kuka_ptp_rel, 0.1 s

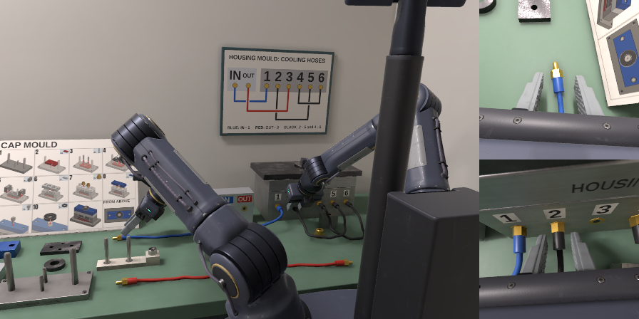R joints -5 37 12 108 81 -31 95, 579 -119 62, 66 -1 -75, -1 -100 0, 30. L joints 27 46 30 87 88 -77 120, 556 426 42, 12 67 -73, 98 -18 0, 40. Torso joints 528. Base. Camera -525 389 526, 93 -26 -25, -26 -97 4

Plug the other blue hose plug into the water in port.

L: PTP_REL {A1 -0.07, A2 0.76, A3 -0.41, A4 -0.22, A5 -0.52, A6 0.13, A7 0.78}
